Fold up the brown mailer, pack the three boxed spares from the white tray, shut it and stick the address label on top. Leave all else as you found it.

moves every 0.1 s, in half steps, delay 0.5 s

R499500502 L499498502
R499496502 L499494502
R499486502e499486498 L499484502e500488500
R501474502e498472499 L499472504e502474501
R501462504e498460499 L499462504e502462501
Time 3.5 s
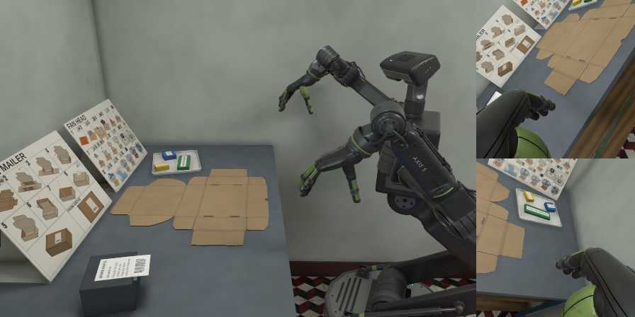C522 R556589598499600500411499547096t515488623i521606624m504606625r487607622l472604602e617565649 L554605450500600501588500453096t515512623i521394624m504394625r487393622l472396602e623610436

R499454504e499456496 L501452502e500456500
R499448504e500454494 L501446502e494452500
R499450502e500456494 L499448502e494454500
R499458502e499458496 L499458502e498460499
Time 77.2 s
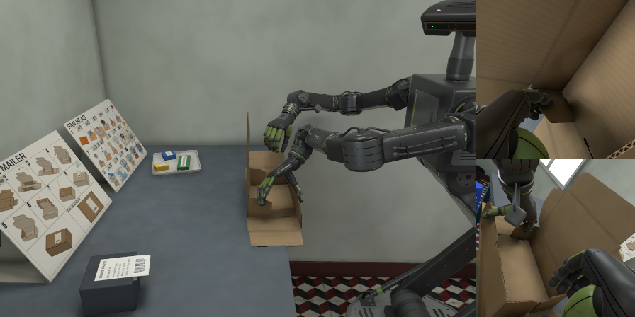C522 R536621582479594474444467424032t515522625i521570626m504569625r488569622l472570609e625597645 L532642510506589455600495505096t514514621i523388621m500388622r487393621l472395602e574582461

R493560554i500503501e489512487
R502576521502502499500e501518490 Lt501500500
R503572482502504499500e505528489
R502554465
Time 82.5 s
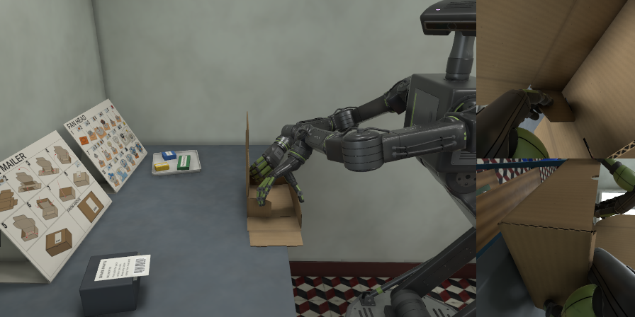C522 R516646571424565505494500400004t516539622i521557624m504558624r488560622l472560609e616611632 L532642510506589455600496505096t514517620i524387621m500387622r487393621l472395602e574582461

R501502496
R501512496l501499500
R502520494
R502522494
R504530495
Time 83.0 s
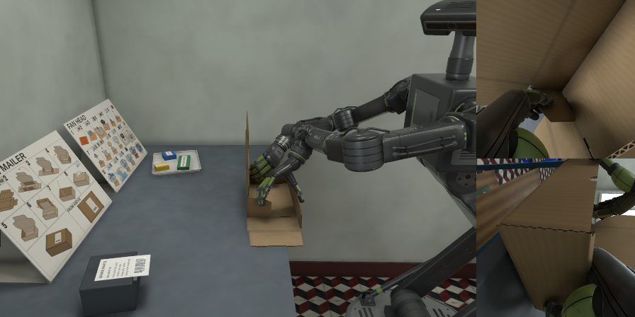C522 R516645571424565504495501400004t516538622i521556624m505557625r488558621l472558609e616610632 L532642510506589455600496505096t513517620i524387620m500387622r487393621l472395602e574582461

R503540497
R503542497i499486494m500491496r500496499l500498499
hold
Lt501501499m503501500r500494497l500496497
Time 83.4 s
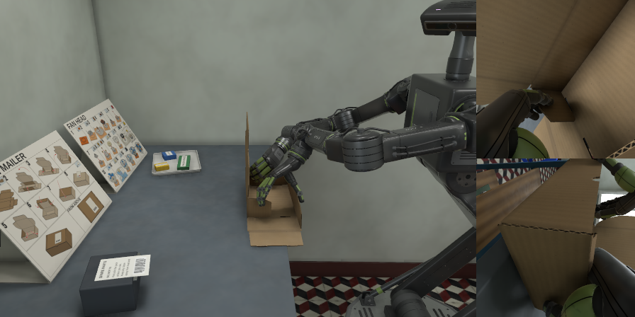C522 R516647571423564504495500400003t516538622i521556624m505557625r488558621l473558609e616611631 L532642510506589455600496505096t514517620i524386620m500387622r487393621l472395602e574582461

Lt501499501m503503501r500500501l500501500
Rt504526488i499488495m500492497l501499500 Lt500501499m503502500r500495498l500495497
Rt502511496i499495498m500497499r500498499 Li497503501
Rt500499500i500501500m500501500r500501500l500501500 Lt500501499m504502500
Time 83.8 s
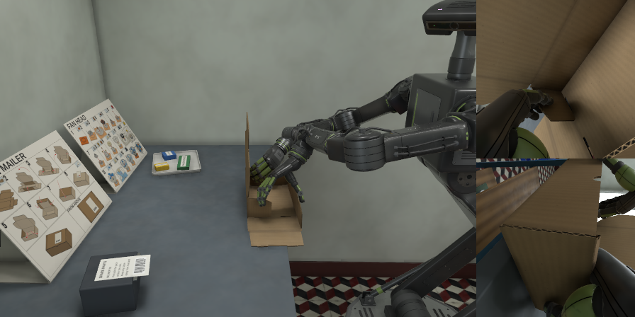C522 R516647571423564504494499400003t515538622i521556624m504557625r487558621l472558609e616612631 L532642510506589455600496505096t515517620i524386620m501386622r487393621l472395602e574582461

Rt501498500i500503500m500503500r500503500l500503500 Li496504501m504502501
Rt501497500i501505500m500505500r500505500l499505500 Lm505502501
Rt502495500i500508501m500508500r500508500l500508500
Rt502494501l500508500 Li495504501m506502501
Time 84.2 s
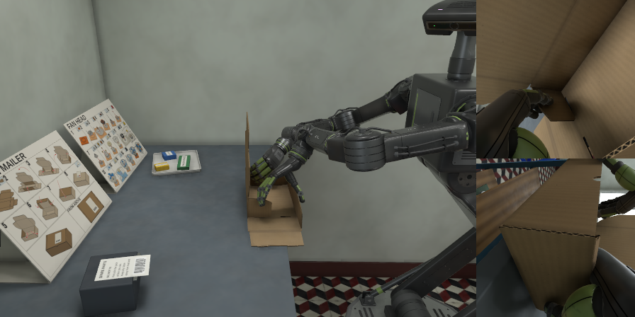C522 R516647571423564504494499400004t514537622i522555624m504557625r487557621l472558609e616612631 L532642510506589455600496505096t515517620i524386620m501386622r487390620l472392600e574582461

Rt502494501i499505501l501506500
Rt500498501m500502501 Li494504501m507502500
R503534503 Lm507501500
R503536503 Li493505502m508501501
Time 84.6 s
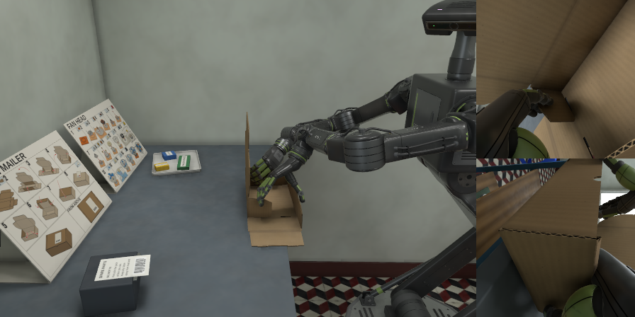C522 R516648570425566504494499400013t513532623i522559624m504560625r487561621l472561609e615612630 L532642510506589455600496505096t515518619i523387620m501387622r487387619l472390598e574582461

R503540505
R503544505 Lm509501501
R503546505 Li492505501
R502548507i500501501 Li492505501m510502500
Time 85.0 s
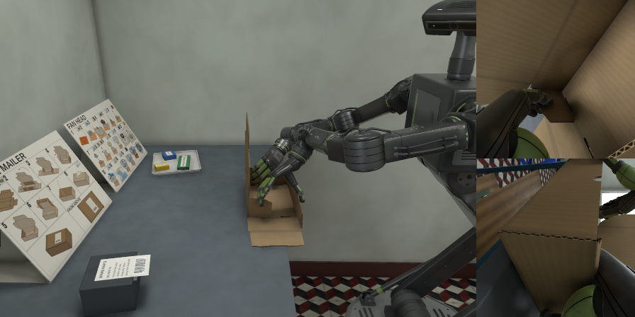C522 R516648570426567504494499400024t515527624i521565625m504566625r487566621l472568609e615612630 L532642510506589455600496505096t515518619i523387620m501388622r487387619l472390598e574582461

R504548509 Li491505501
Lm511502500
Li490506501m511501500
Lm512501500
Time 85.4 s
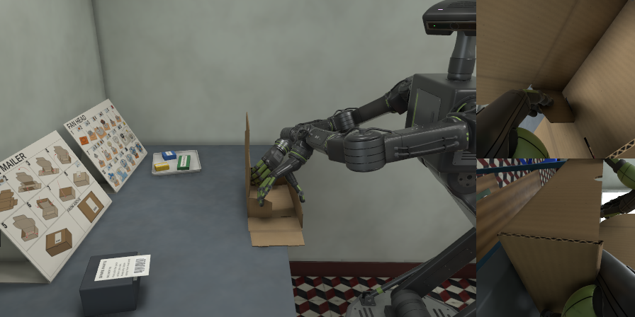C522 R516649569426568504494499400024t515527624i521565625m504566625r487566621l472568609e615612630 L532642510506589456600496505096t515518619i523388621m501388622r487387619l472390598e574582461

R502546507
Li489506501m513501499
Rt500499501i500495500m500496500r500497500l500497500
R502538507i500493500m500495500r500496500l500495500 Li488506501
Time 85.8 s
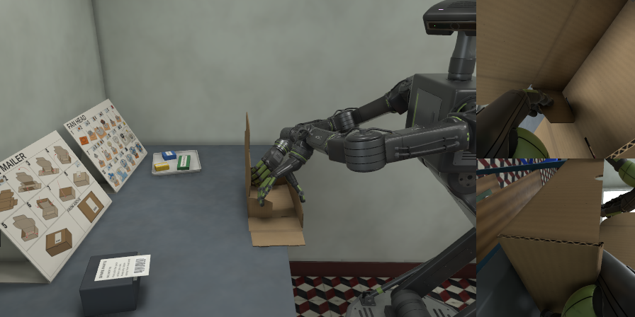C522 R516649569427568505493500400024t515527624i521566626m504566625r487566621l472568609e614612630 L532642510506590456600496505096t515518619i523388621m502388622r487387619l472390598e574582461

R502528507i500493500m500494500r500496500 Lm514500500
R502518507i500493500m500494500r500496500l500495500
R503510505t500501499i500493499m500494499r500496500l500496500 Li487506502m515499500
R503500505i500492499m500494499r500496500l500496500
R503492505m500495500r500495500l500496500 Li486506501m516499499
R503492503m500496500r500495500l500496500
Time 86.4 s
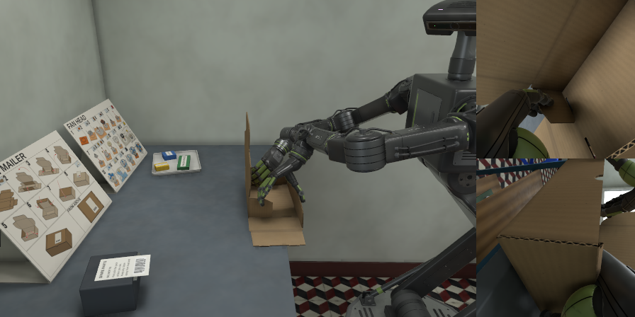C522 R516649570427568505493500400020t515526625i521560626m504562626r487563621l472564609e614612630 L532642510506590456600496505096t515518619i523388621m502389622r487387619l472390598e574582461

Rt500501500i500499500m500498500r500494500l500494500 Lm517501499
Rt501505500i500497499m500500499r500492500l500492500 Li485506500
Rt501505499 Lm517501499
Rt500506499i500496498m500499499r501499500l501495500 Li484507500m518501499
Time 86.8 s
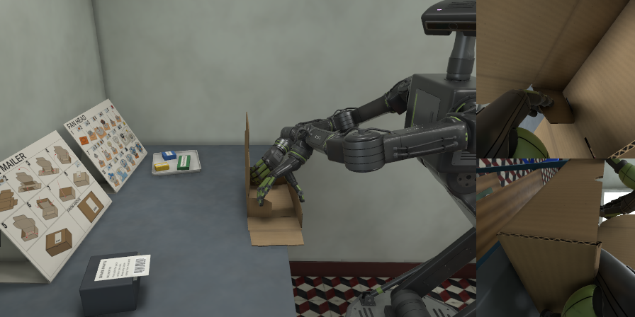C522 R516648570425566505494500400011t515527624i521553626m504554625r487557621l472558609e615611631 L532642510505590456600496505096t515518619i523388622m502388622r487387619l472390598e574582461

Ri500496499m500499500r501497499l501499500
Li483507500
Rr500498499l501499500 Li483508500m519502499
Rt500505499i499497499r501497499
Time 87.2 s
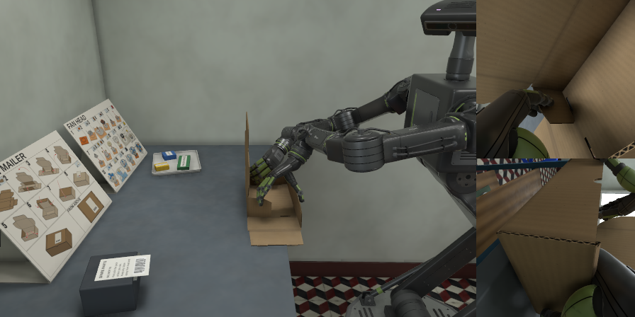C522 R516647570424565504495500400008t515529624i521552626m504553625r486552622l472551609e616612631 L532642510505590456600496505096t515518619i523388621m502387622r487387619l472390598e574582460

R499498502t501512497i499494498m500498499 Li482508500
R499496504t502519494i499490496m500496498r501496498l501498499 Lm520502498
R498496506t502521493i499489495m501495498r501495498l501497499 Li482509501
R498494508t502522493i498488495m501495498 Li481509501
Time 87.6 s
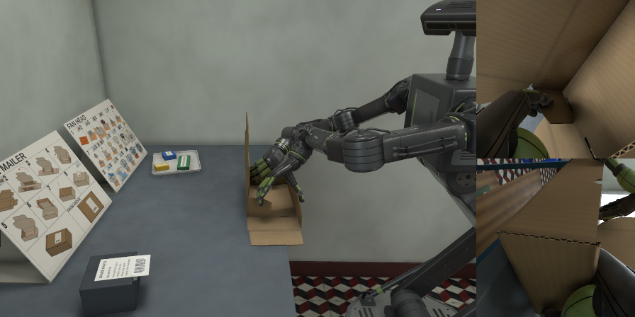C522 R516647570424565504495500400007t515530624i521551625m504552625r487551622l472551610e616612631 L532642510505590456600496505096t515518619i523388620m502387622r487387619l472390598e574582460

L501504496509502496500m520502499
L499502496524504496500i481509500m520503500
L500500494530504496500i481508500e508500448
Rm500496499e497494503 L500496494532504497500m520504500
L499490496532504499500i484505499
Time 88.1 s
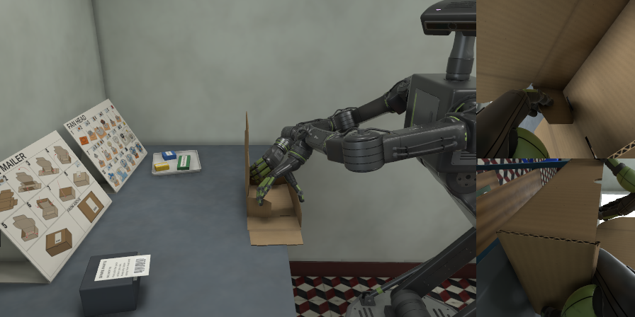C522 R516647572424565504495500400004t515531624i521550625m504551624r488551622l472550610e616611632 L532642510505590457600496504096t515518619i523388621m502386621r487387619l472390598e574582460

L499480498530504498500i485503498m519505500
L501468498521504498500i486502498
L502454499513504498500i486500497m516505500
L502446499509502498500i486499497
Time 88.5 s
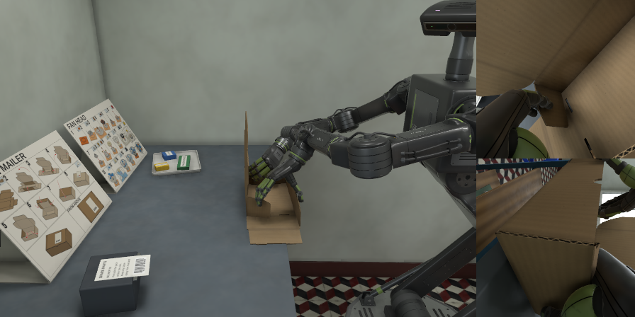C522 R516647572424565504495501400004t515530624i519549625m504550624r488550622l472550610e616611632 L531642510505597477600496502096t515518619i518392622m503386621r487387619l472390598e576582449

R502498499500500500500 L502446499510500501500i487498497m514506500
L502462499i487497497
Rt500520493i500485494 L502480501504502501500i487497497m514507501
Li488496496m513508501
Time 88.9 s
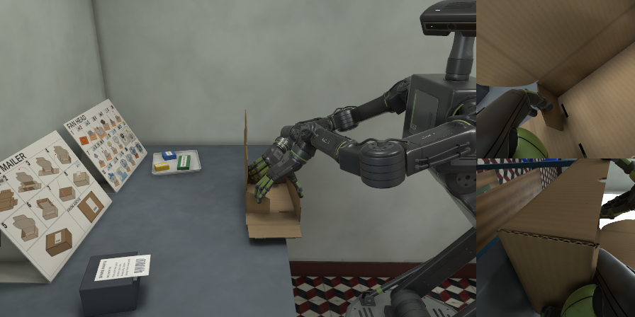C522 R516647571424564504495500400004t516531624i519550625m504550625r488550622l473549609e616610632 L531636510505600495600495499096t515518619i518393622m507386622r487387619l472390598e579581440

Li488496496
R499504502 Li489495496m512510501
L504506501i489495496m512511502
Ri502484493m500495497r500498499 L502518501i490494496m511512502
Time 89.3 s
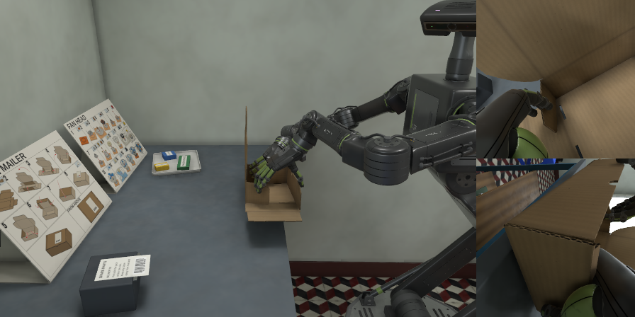C522 R516646571423564501497498400004t516533624i519552626m504551625r488549622l473548609e616610633 L531629510506600499600494500096t515518619i518392622m506384621r487387619l472390598e579579438

L502524501
L502524501i491493496m510513503
R500504500i499487495 L502526501i491492496
L502526501m509513503
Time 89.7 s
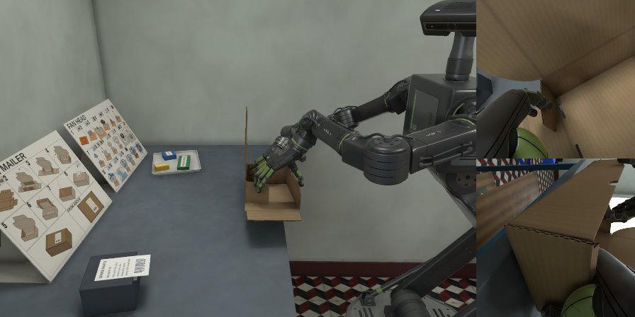C522 R516646571423564501497498400004t515533624i518552626m504551625r488549622l473548609e616610633 L531629510506600499600494500096t515518619i518391621m506384621r487387619l472390598e579579438

R502502499 L502526499i492492495e502510499
R502500499 L502526499i493492495m508513502e502510501
L501516498i493491495e502508499
Ri500490496m501496498 Lt500499501i493491495m507512502e499502502
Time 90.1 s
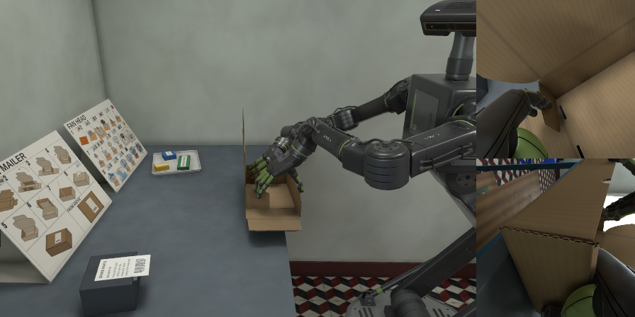C522 R516647572423564502496499400004t516532624i521551626m504551625r487550622l473548609e616610632 L531635511505600499600495499096t515518619i518391622m506385622r487387619l472390598e580583439

L502500499500500500500i494491495
Li494491495m506511502
Lt501498501
Ri499491496l501498499 Li495491495
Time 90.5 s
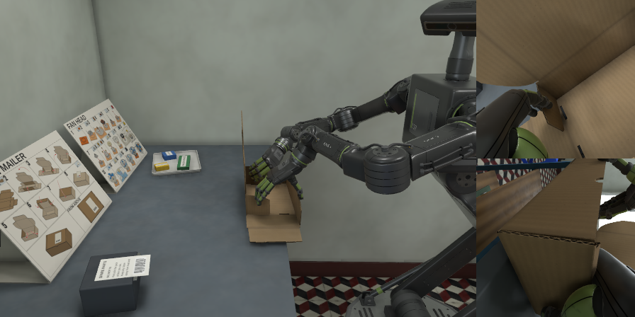C522 R516647571424565503496500400004t515531624i520549625m504550625r487550622l472550610e616610632 L531640511505600500600495499096t515519619i519390621m506387622r487387619l472390598e580585439

Li495491495m505511502
R504496499 L502498499
R506496500i498492497 Li495493496m504507501
Li495496497m504504500
Li495498498m504502500
R502498499500500500500 L502498499500500500500t501499500i495499499m503501500
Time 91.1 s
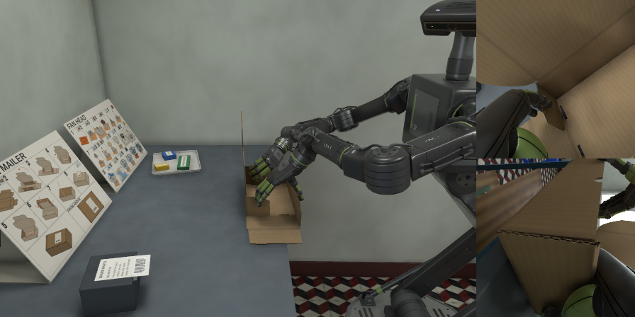C522 R516647572424565504495500400004t515531624i522549625m505551625r487550622l473550610e616610632 L531641511505600500600495499096t515519620i520388621m506389622r487387619l472390598e580585438

R502496499 Li495499499m503500500
R502496501 L503496497i495500500m503499500
Li496501500m502498500
R502496501t501522492i498491496l502498499 L503496497500498500500t499501500i496502501m502498500
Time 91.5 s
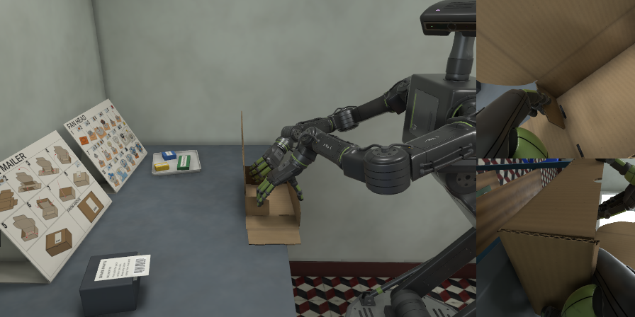C522 R516647572424565504495500400004t515531624i522550626m505551625r487550622l473550609e616610633 L531641511505600500600495498096t515518620i521383619m507394623r487387619l472390598e580585438

Li496503501m502497500
Li496504501m501497499
Rt501519494i499492497m500496498r500497499l501498499 Li496505502m501496499
Rt500508498i500496499m500498499r500499499l500499500 Li496505502
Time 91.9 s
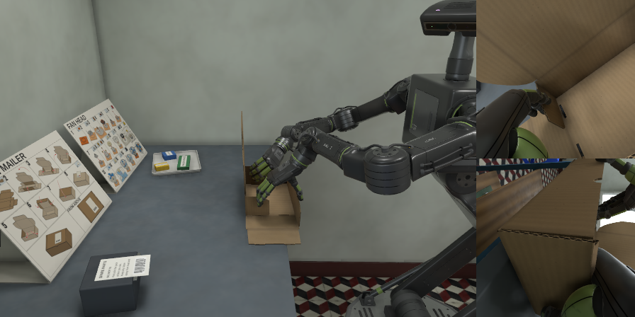C522 R516647572424565504495501400004t515531624i522550626m505551625r487550622l473550609e616610633 L531641510505600500600495498096t516517620i521383619m506392623r487387619l472390598e580585438

Rt500499500i500501500m500501500r500501500l500501500 Li497505502m501496499
Rt500497500i500503500m500503500r500503500l500502500 Li497505501
Rt500496500i500505500m500505500r500504500l500504500 Li498504501m501497499
R502498499499500502500t500488499i501522499m500515500r500518500l500522500
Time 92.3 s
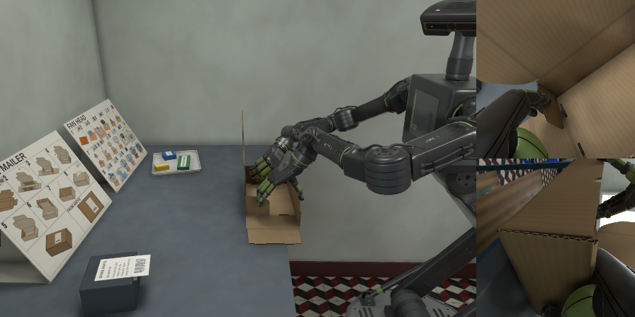C522 R516647572424565504496501400004t515531624i521550625m505551625r487551622l474550609e616610633 L531640510506600500600494499096t515518620i520385619m505391623r487387619l472390598e580585438

Rt500478499i502536497m500525501r500523500l500527500 Li499501500
Rt500478498i500534493r501518500l500523500 Li500501500
Rt500487499i498524494m500513500r501510499l500512499 Lt500499500
Rt501499500r500507499l499505499 Li500500501m501501500
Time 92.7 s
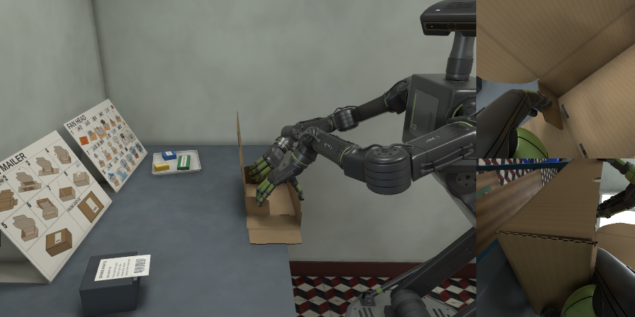C522 R516647572424565504495500400009t515528625i521550625m505553625r487552622l473551609e616610633 L531640510506600500600494499096t515519620i519389621m505387622r487387619l472390598e580585438

Rt500505501i499495503m500499500 Li500499500
Rt500506501i500489505m499500500r500503500 Lt500499500m501502500
Rt499503500i501492504r500499500l500499500 Li501499500
Rt501517499i500490501m500496499r500496500l500496500 Li501499500
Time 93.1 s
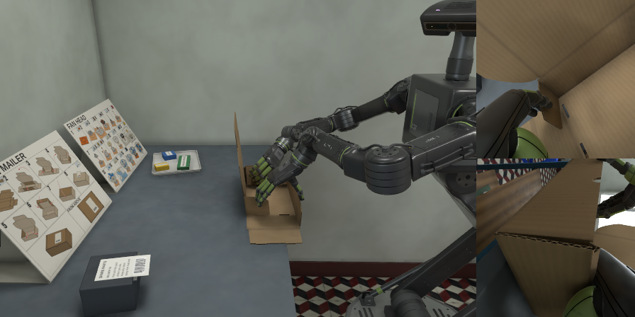C522 R516647572423564504495500400060t515506624i522586622m504577626r487575622l473579610e617610633 L531640510506600500600494499096t515519620i519390621m505386622r487387619l472390598e580585438

Rt502530495i500484499m501492498 Lm500502501
Rt502532493i500482498m501491498l500498500
Rt500511497i500491499m500496499
Rt499505499i500492499m500493500r500490500l500490500
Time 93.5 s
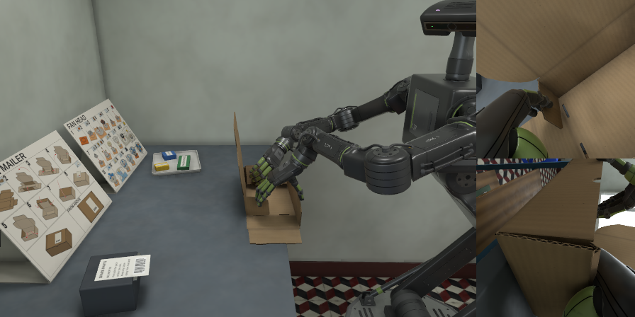C522 R516647572423564503496500400057t515510624i520585624m504579625r487580622l472582609e617610633 L531640510505600500600495499096t515518620i520389621m505386621r487387619l472390598e580585438

R503496497t499497501i500496500m500495501 Lm499500500
Rt499492502i500500501m500498501r500492500 Lt501500500
hold
R503484505499502496500t499498501i500498500m500499501r500497500l500497500 Lm500499500
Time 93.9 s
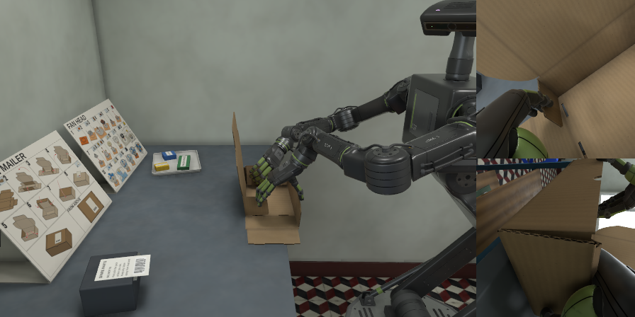C522 R516647572423564504495500400025t516531622i521571624m505571623r487576622l472578609e617610633 L531640510505600500600495499096t515518619i521389621m505388622r487387619l472390598e580585438

R506470510498502491500t500496501i500502500m500506501r500503500l500504500
R510454509499502481500t500491501i500509500m500512501r500511500l500514500
R516446502500502471500t500491500i500511500
R518444497499506468500i500509500r500510500l500508500
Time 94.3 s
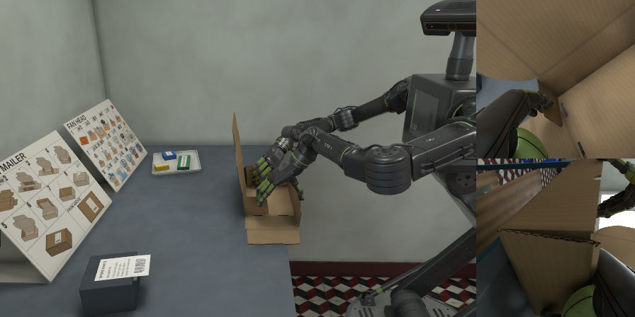C522 R516647572423564504495500400028t515525623i521571625m504567624r487567622l472568609e617610633 L531640510505600500600495499096t515518619i521389621m504388622r487387619l472390598e580585438

R517452492497512466500i500504500l500503500
R515462490497518468500i500498500l500501500
R513470489498520470500
R512476487499522473500i500497500
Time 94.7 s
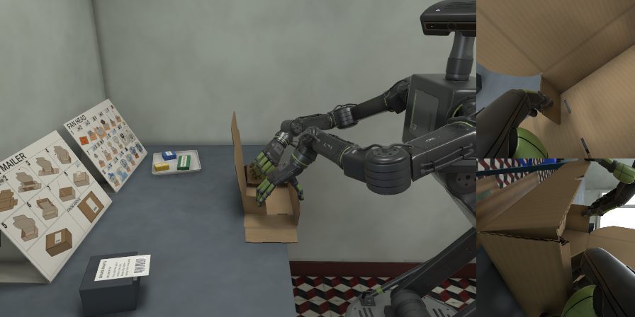C522 R518640573431572504494500400043t515518625i521577625m504575626r487573622l472577609e614605634 L531640510506600500600494499096t515518619i521389621m504387622r487387619l472390598e580585438

R513478485499524475500 Lt499500501
R513482485498524477500i500499500
R513486485496526476500
R511490484496528478500 Lt500499500
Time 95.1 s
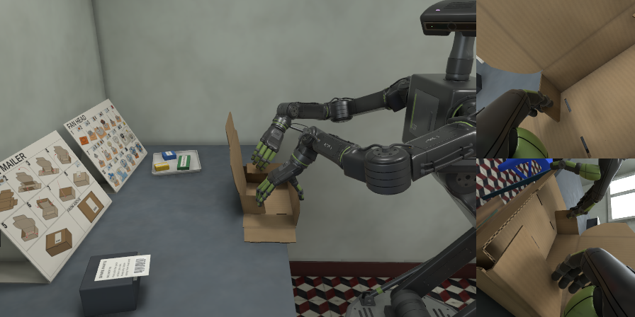C522 R522632572451587509484500401051t515514624i521582625m504579626r487579622l472582609e608599633 L531640510505600500600495499096t515518619i521389621m504387622r487387619l472390598e580585438

R509492484496528478500
R509494482494526477500 Lt501499500
R511496482493528479500
R511498482493528481500
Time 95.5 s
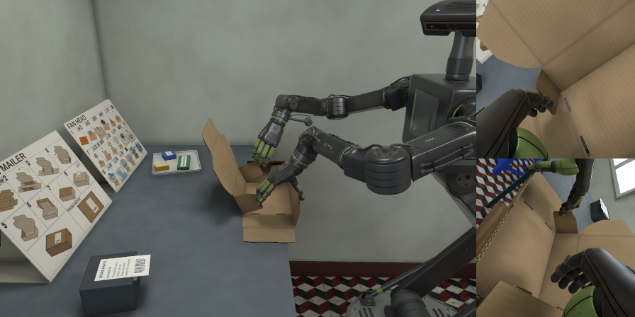C522 R526628569474595514464504407050t515514624i521580625m504579626r487579622l472582609e603596629 L531640510506600500600494499096t514519620i521389621m504387622r487387619l472390598e580585438

R509500484493528481500t501501500
R509504482493528481500
R509508482495528482500
R509518482493530481500
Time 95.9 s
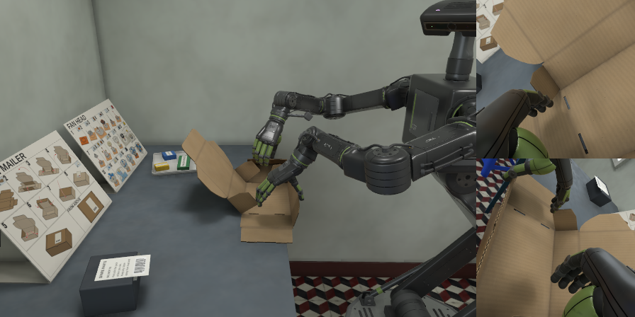C522 R528627566491599514448507415050t515514624i521579625m504579626r487579622l472582609e600595626 L531640510506600500600494499096t515518620i521389621m504387622r487387619l472390598e580585438

R509532482493528481500
R507554490495520488500
R505576497t500500501e511528497
R507592506
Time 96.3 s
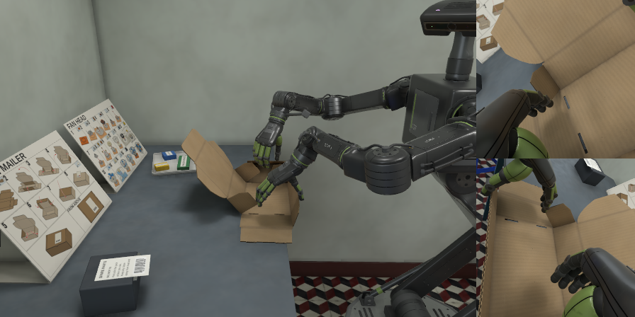C522 R530628562508599509432512427050t515514624i521579625m504579626r487579622l472582609e598595623 L531640510505600500600495499096t515518620i521389621m504387622r487387619l472390598e580585438

R504584509500502500500
R502592515t492510501l498499501
R496584515t485523502 L496500505
R499588516t483529501r499505501 L493486504i499498499
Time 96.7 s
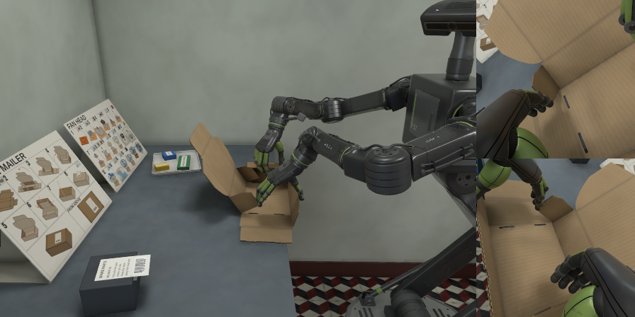C522 R531634557519598502422516439048t518516624i521579625m504579626r487579622l474583609e597599620 L531640510505600500600495499096t515518620i521389621m504387622r487387619l472390598e580584438

R493502504499500498500t482534501r499507501l497502500 L491506504
Rt479540500r499508501l497503499
Rt481537497
Rt482537496r500499500l500501500 Li500501500
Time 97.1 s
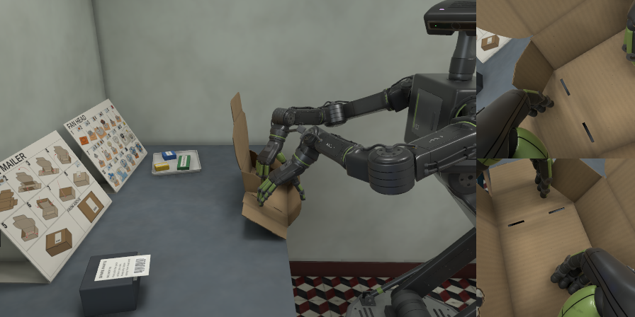C522 R532643556521598502421518441073t534491622i521579625m504579626r488575621l474580610e598602618 L533640510505600500600495499096t515518620i521389621m504387622r487387619l472390598e580584438

Rt482539495l501500500
R498522508t481539493
Rt482540492
R497528510t483539491
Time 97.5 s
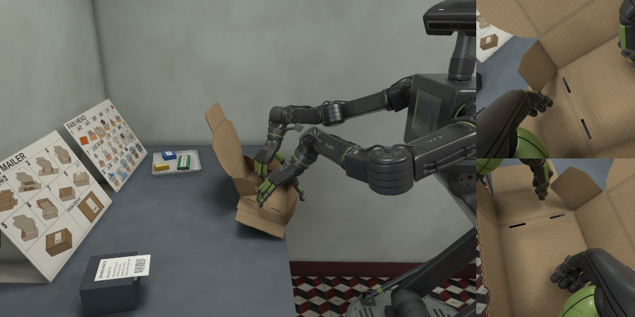C522 R531640556525597502421522442064t528500624i521579625m504579626r487582622l471582609e596600617 L531641510506600500600494499096t515518620i521388621m504387622r487387619l472390598e580585438

R499534510t488534491
R499534510
R499530510t493516496
Rt500493504
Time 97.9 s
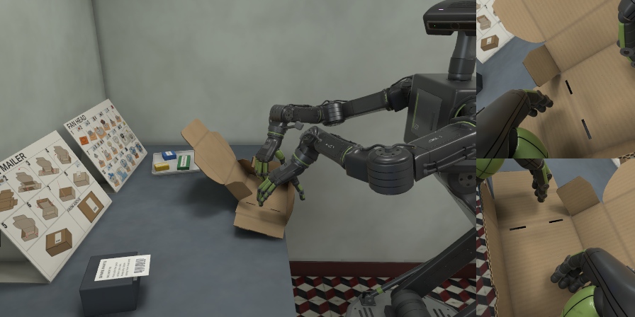C522 R532638556525597502421521442055t519509624i521579625m504579626r487580622l472582609e595599617 L532640510505600500600495499096t515518620i521389621m504387622r487387619l472390598e580585438

R504492501t506476508
Rt509473507
Rt508480504
hold
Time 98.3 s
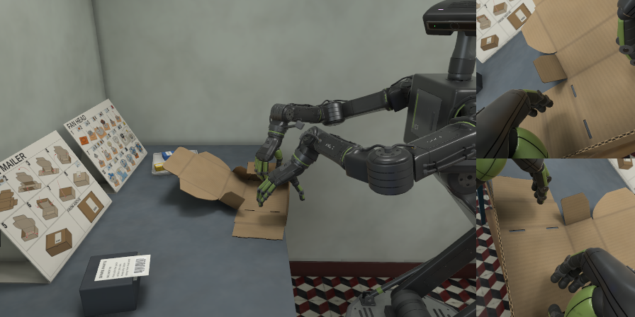C522 R532641557524597503421521442021t505543616i521579625m504579626r487580622l472582609e597601618 L531641510505600500600495499096t515518620i521389621m504387622r487387619l472390598e580585438

hold
R501498498500502500500 L504498501501500502500t500499500m500502501r500502501l500501501
R502496494501514502500t501499500 L516498502504504516500t500495503i500503503m500506503r500506503l500508505
R504496493503526503500 L530500504506508529500
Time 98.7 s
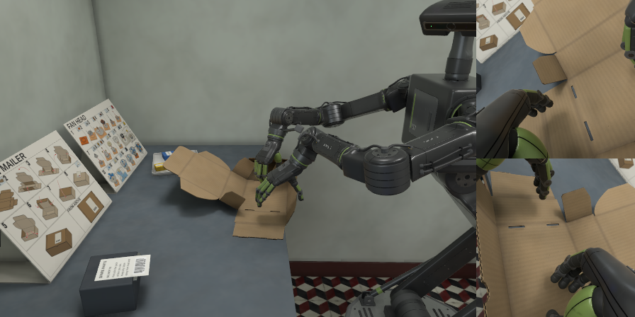C522 R532641557522598502421519441043t511521624i521579625m504579626r487580622l472582609e598601619 L531640510505600500600495499096t515518620i521389621m504387622r487387619l472390598e580585438

R505496491503532503500 L538502505509510534500t500495502i500505503m500505502r500505502
R503496490503534503500 L536502506509510534500t500494502i500506503m500505501r500505501l500501501
R503496490503532503500 L535504510509508534500i500506502m500505500r500505500e518526482
R502496492503530503500 L535506514509508534500t500498501m500505500r500505500l500497498
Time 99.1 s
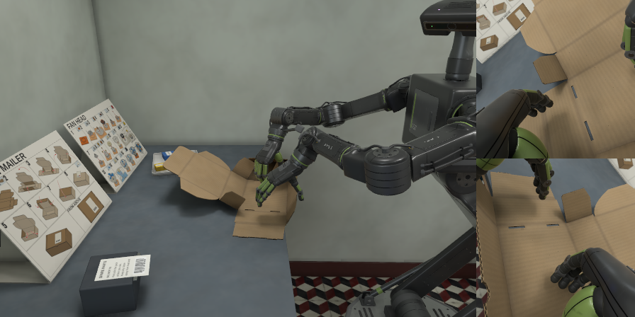C522 R531641557522598501420518443049t514515624i521579625m504579626r487580622l472582609e598601619 L531640510503600501600497499096t515517620i521389621m504388623r487388619l472391599e581585437

R503496497502520501500 L532506528507508527500t500499501i500504501m500505500r500504500l500497498
R502498499502506501500 L527508543505506520500t500497500i500506500m500505500r500505500
L518508555503504511500t500494500m500505500r500505500l500498499
L509508557t500494500i500504500m500505500r500505500e483520551
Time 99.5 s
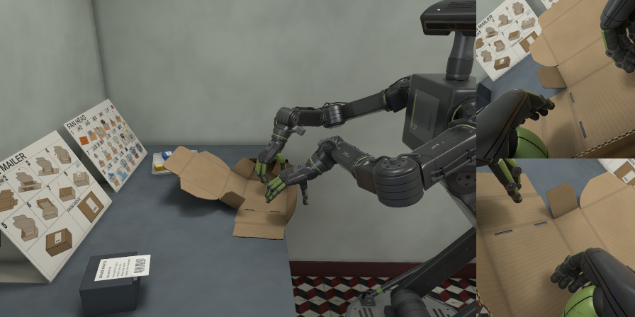C522 R532641555519598498408517464050t515514624i521579625m504579626r487580622l472582609e598602618 L538641512478597507597522492096t515511623i521395624m504395625r487396622l472397603e585591431

L505504535t500494500i500505500m500505500r500505500e486506534
L503500511t500493500i500505500m500505500r500505500
Lt500493500i500505500m500505500r500505500
Lt500493500i500505500m500505500r500505500
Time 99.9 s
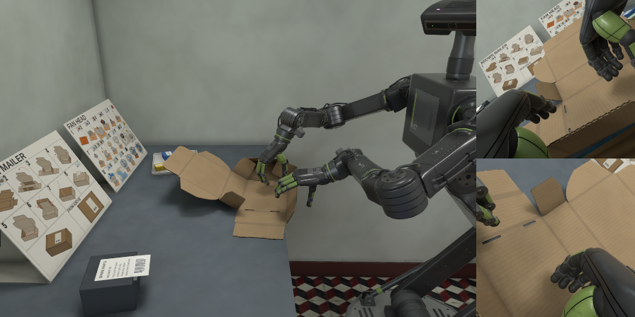C522 R532641554518598498405517475050t515514624i521579625m504579626r487580622l472582609e597602617 L544643520461591513591540488090t515507624i521402626m504402625r487402622l472395601e586599436

Lt500494500i500505500m500505500r500505500
Lt500494500i500505500m500505500r500505500
Lt500494500i500505500m500505500r500505500
Lt500495500i500505500m500505500r500505500
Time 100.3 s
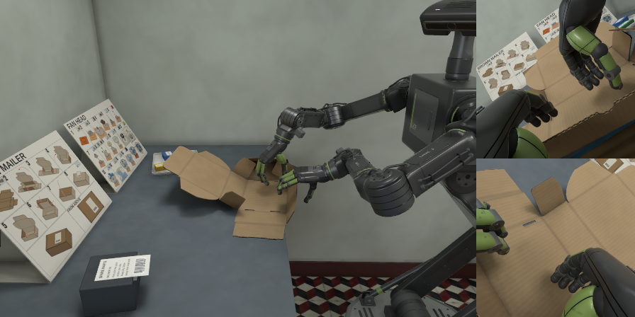C522 R532641554518598498405517475050t515514624i521579625m504579626r487580622l472582609e597603617 L544644526461591513590541488076t515499624i521408625m504408625r487408622l472394601e584599441

Lt500495500i501505500m500505500r500505500
Li501505500m500505500r500505500
Lt500496500i500505500m500505500r500505500
Li500505500m500505500r500505500
